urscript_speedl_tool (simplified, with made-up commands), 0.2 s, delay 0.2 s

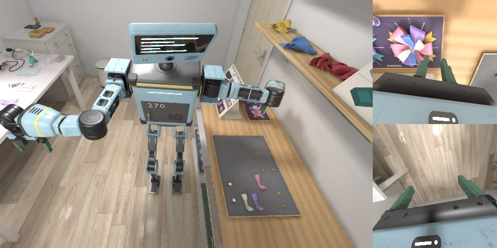R -642 742 548, 0 100 0, 100 0 1, 110. L 648 866 1106, 0 100 0, -17 0 -99, 30. Base. Camera 969, 6 69 72, 100 -8 0

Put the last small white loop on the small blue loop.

right: speedl(in_tool([0.000, 0.000, 0.000, 0.00, 0.00, 0.00]), a=5)
right: rq_move(0)
left: speedl(in_tool([0.022, 0.229, 0.000, 0.01, 0.00, 0.33]), a=5)
left: rq_move(185)
set_base([0.000, 0.000, 0.00])
